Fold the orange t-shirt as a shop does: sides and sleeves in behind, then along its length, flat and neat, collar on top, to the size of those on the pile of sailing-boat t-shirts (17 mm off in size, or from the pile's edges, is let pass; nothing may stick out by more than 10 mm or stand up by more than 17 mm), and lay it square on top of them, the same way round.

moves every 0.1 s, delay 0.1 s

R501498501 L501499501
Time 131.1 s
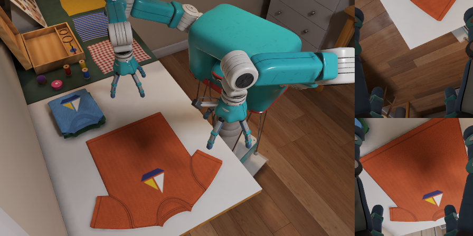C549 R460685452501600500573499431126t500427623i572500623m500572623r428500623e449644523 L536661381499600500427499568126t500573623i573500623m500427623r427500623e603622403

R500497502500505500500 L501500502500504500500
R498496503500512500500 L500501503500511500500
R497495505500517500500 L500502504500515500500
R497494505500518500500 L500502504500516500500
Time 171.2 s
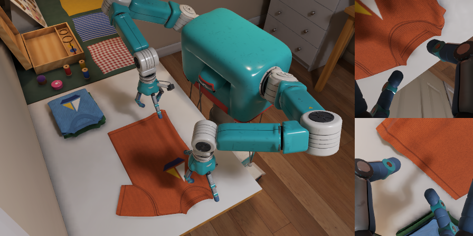C549 R477714458500600500412501453044t500471623i594500611m500528623r404500609e445643522 L521714375500600500588500547044t500529623i596500608m500471623r404500609e591647369

R499502503500488500500i502500498 L499499499500489500500
R498503504500483500500t500501500 L498500499500484500500
R498503504500482500500 L497500499500483500500
R497503504500482500500i502500498e497503503 L497500498499483500500e496496502
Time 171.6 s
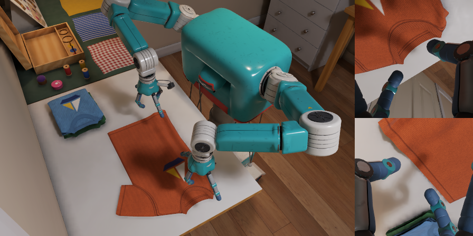C549 R476715459501600500419501441044t500471623i592500612m500528623r404500609e444645522 L520714375500600500581500559044t500529623i596500608m500471623r404500609e591647369

R497503504500482500500i502500498 L498500499499483500500
R497503505500482500500t500502499i504500496m500497499 L497499500500482500500t500499500m500501500
R498503505500482500500t500506498i503500497m500492498r503500502 L497499499500482500500
R497502504500482500500t500502500i505500496m500498500r500500499 L497500498500483500500
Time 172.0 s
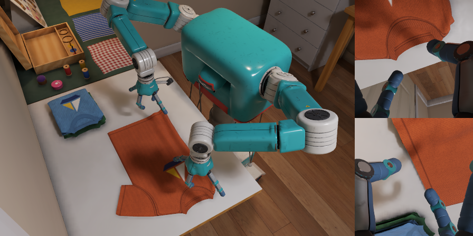C549 R474717460500600500438501421043t500472623i591500613m500528623r404500609e443647524 L519714374500600500563500578044t500529623i596500608m500471623r404500609e589646369

R497502503500483500500t500498501m500502501r499500499 L498499498500483501500
R498503504500482500500t500497501i505500496m500504501 L498500499500483501500
R498503504500482500500r499500500 L498500499500483500500
R497503504500483500500 L497499499500483500500
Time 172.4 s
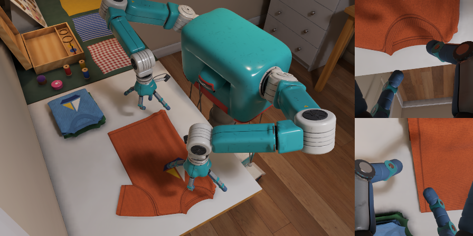C549 R473718461501600500459500409039t500474623i594500610m500526623r404500609e441650526 L517715373500600500543500590042t500528623i596500608m500472623r404500609e588646369

R497503504500483500500 L497499498500483500500e495496502
R498503504500482500500t500502500m500497500 L497499498500483500500t500499500m500501500
R497503504500482500500t500505499i499500501m500492498r502500502 L497499499500483500500
R497503504500482500500t500501500i500500499m500498500r500500499 L497500499500483500500
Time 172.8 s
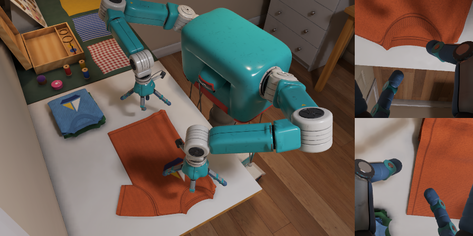C549 R472720463501600500484500401042t500473623i596500609m500528623r404500609e439652527 L516715372500600500519500598042t500528623i596500608m500472623r404500609e586644370

R498502504500482500500t500499501m500502501e499501503 L498500499499483500500
R498502504500482500500t500498501m500503501 L498500499499482500500
R497502504500482500500m500502501r498500498 L498499499500483500500
R497503505500482500500i502500498r498500498 L497499499500483501500
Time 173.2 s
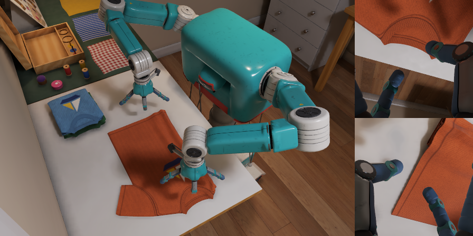C549 R470722465501600500515500401039t500474623i593500611m500526623r407500611e438653529 L514716371500600500489500599041t500527623i596500608m500473623r404500609e584644370

R497503504500482501500i502500498r498500498 L497500499500483501500
R498503504500482501500i502500498 L497499498500483500500t500499500m500501500e495497502
R497503504501483500500i502500498r498500498 L497499498500483500500
R497503504501483500500i502500498r496500496 L497499499500483500500
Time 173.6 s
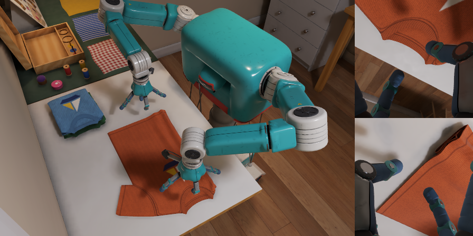C549 R469724466500600500538500408039t500474623i592500612m500526623r408500612e437656531 L513716371500600500467500594041t500527623i596500608m500473623r404500609e582644371

R497503504500482500500 L498500499500483500500
R498503504500482500500t500501500m500499500 L498500499500483500500
R497502505500482500500i504500497 L497499499500483500500
R497502504500482500500 L497499499499483500500
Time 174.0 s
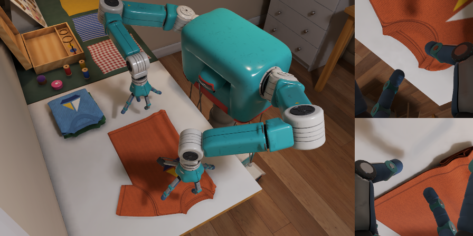C549 R467726468500600500564500423039t500474623i590500614m500526623r408500612e436658532 L511716370500600500441500581039t500526623i596500608m500474623r404500609e581643371

R498503504500482500500 L498500499499483500500e495496503
R498503504500482500500i503500497 L498500498500483500500t500499500m500501500
R497503504500482500500i503500497 L497499498500482500500
R497503504500483500500i503500497e499501504 L497499499500483501500
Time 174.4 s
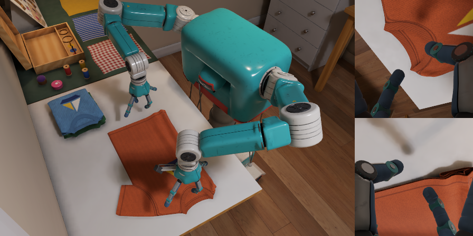C549 R466727469500600500582500443037t500475623i593500611m500525623r408500612e435660534 L510717369500600500422500563038t500526623i596500608m500474623r404500609e579642372

R497503504500483500500i502500498 L497499499500483501500
R498502504500482500500m500499500 L498499499500483500500
R498502504500482500500 L498499499500483500500
R498502504500486500500i502500498 L498500499500487500500
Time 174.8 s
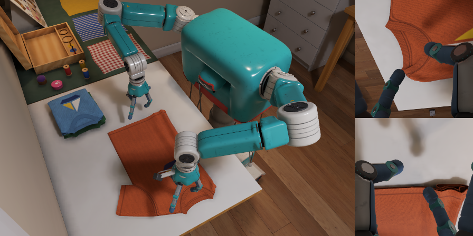C549 R464729471500600500593500464037t500475623i593500612m500525623r408500612e434662536 L509717368500600500410500543037t500525623i596500608m500475623r404500609e577642373

Ri502500498 L499499500500494500500
Ri502500498
hold
hold
R497499492501493500500 L497503499500493500500
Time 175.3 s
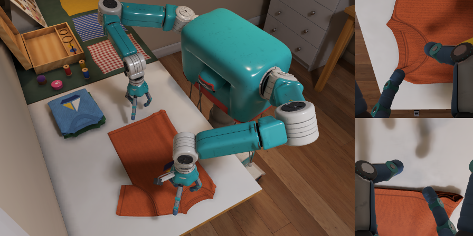C549 R464730472500600500598500479037t500475623i590500614m500525623r408500612e434662537 L508717368500600500404500529037t500525623i596500608m500475623r404500609e576642373

R493499483501487500500 L493508497500485500500e489500502
R492500479500485500500 L492510496500483500500
R492500479499485500500 L492509497499483500500
R492500480500484500500 L492509497500482500500
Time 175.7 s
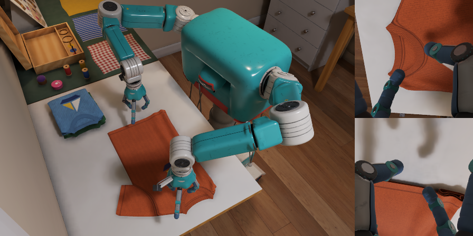C549 R462730467500600501600500491037t500475623i590500614m500525623r408500612e434664532 L506720367500600500401500516037t500525623i596500608m500475623r404500609e573642373

R492499480500484500500 L492509497500483500500
R492499480500485500500 L492510496500483500500
R492499480500485500500m500501500 L492509497500483500500
R492500480500485500500 L492509497500483501500
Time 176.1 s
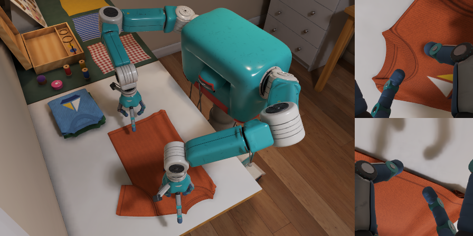C549 R457731457501600501598499518037t500475623i590500614m500525623r408500612e436666526 L501725365500600500401500486037t500525623i596500608m500475623r404500609e567644374

R493500480500485501500 L491509497499483501500
R492499480499484501500 L491509497499482500500
R492500481499486500500r498500498 L493509497500484500500
R495505488500491500500 L496511498500490500500
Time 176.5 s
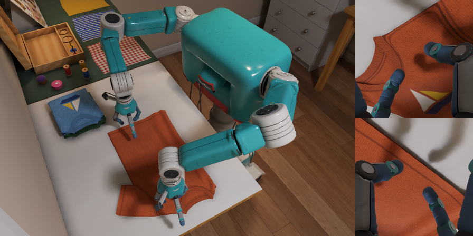C549 R454731449500600501593500537037t500475623i590500614m500525623r408500612e438669519 L498729364500600500407500464037t500525623i596500608m500475623r404500609e562647375

R500510496e502504495 L499513500
R501513501r498500498e500504499 L500513501
R501513501 L501512501e495505500
R501508501 L501507500
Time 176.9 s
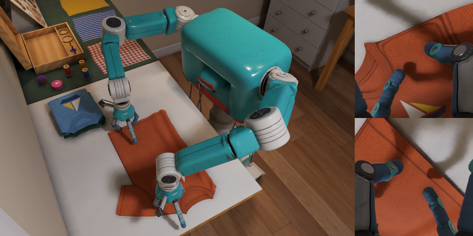C549 R452735445500600501588500547037t500475623i590500614m500525623r409500613e439671516 L496736363500600500412500453037t500525623i596500608m500475623r404500609e560650375

hold
hold
hold
R500500500 L502500499
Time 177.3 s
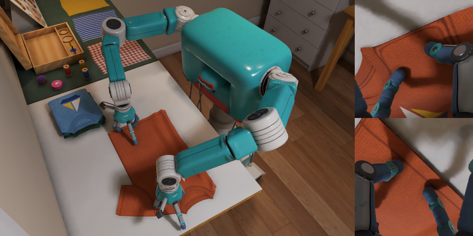C549 R452738445500600500588500547037t500475623i590500614m500525623r410500614e439672515 L496738363500600500412500453037t500525623i596500608m500475623r404500609e559651375

R500502500 L502502497
R501503500 L502503498
R501502501 L501502500
Lt500501500
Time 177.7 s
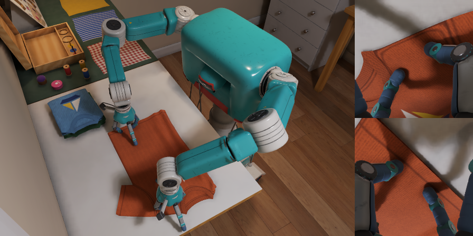C549 R452739445500600500588500547037t500475623i590500614m500525623r410500614e439672515 L497739362500600500412500453037t500525623i596500608m500475623r404500609e559651374

hold
Lm500499500
Rt500499500
Lm500499501
Rt500504500i506500495m500497501r494500494 Lt500497500m500503501
Rt500505500m500496500 Lt500496500
Rt500505500m500496500 Lt500496500m500505500
Rt500505500m500495500 Lt500496500m500505500
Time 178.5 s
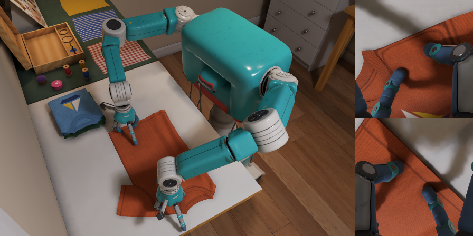C549 R453739445500600500588500547032t500477623i593500612m500523623r409500613e439673515 L497739362500600500412500453033t500523623i596500608m500476623r404500609e559651374

Rt500505500m500496500 Lt500496500m500505500
Rt500505500i501500499m500496500 Lt500496500m500505500
Rt500505500m500496500 Lt500496500m500505500
Rt500505500m500496500 Lt500496500m500505500
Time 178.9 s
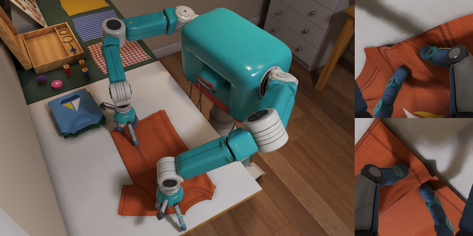C549 R452739445500600500588500547022t500483623i596500609m500518623r408500612e439673515 L497739362500600500412500453023t500518623i596500608m500482623r404500609e559651374

Rt500504500m500496500 Lt500496500m500504500
Rt500504500m500496500 Lt500496500m500504500
Rt500504500m500496500 Lt500496500m500504500
Rt500504500m500496500 Lt500496500m500504500
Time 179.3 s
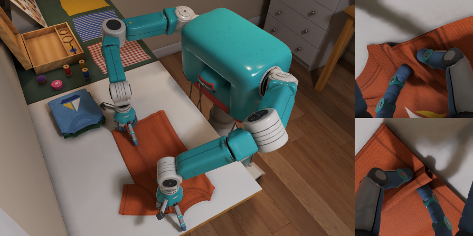C549 R452739445500600500588500547012t500489623i595500610m500514623r408500612e439673515 L497739362500600500412500453014t500514623i596500608m500487623r404500609e559651374

Rt500504500m500496500 Lt500496500m500504500
Rt500505500m500496500 Lt500496500m500504500
Rt500505500m500495500 Lt500496500m500504500
Rt500505500m500495500 Lt500496500m500505500
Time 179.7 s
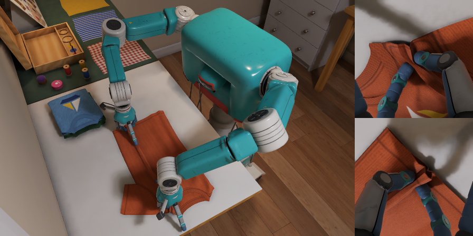C549 R453739445500600500588500547006t500493623i595500610m500511623r408500612e439673515 L497739362500600500412500453006t500509623i596500608m500490623r404500609e559651374

Rt500506500m500494500 Lt500495500m500505500
Rt500506499m500499499 Lt500495500m500506500
Rt500506497m500492496 Lt500497499m500503499
Rt500510494i499500501m500486493r498500499 Lt500493496i500500501m500510495r501500501
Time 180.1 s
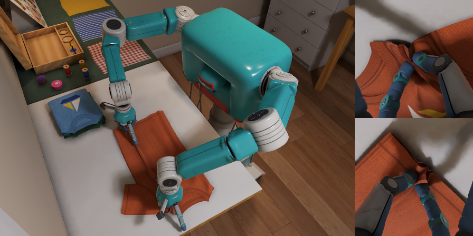C549 R453739445500600500588500547002t500495625i595500610m500510625r408500612e439672515 L497738362500600500412500453002t500507625i596500608m500492625r404500609e559651375

Rt500511493i495500504m500482491r502500501 Lt500489494i498500502m500515492r505500504
Ri493500505r504500503 Lt500488494i495500504m500516491
Ri494500505r505500504 Li495500504r505500504
Ri495500504r506500504 Li495500504r505500504
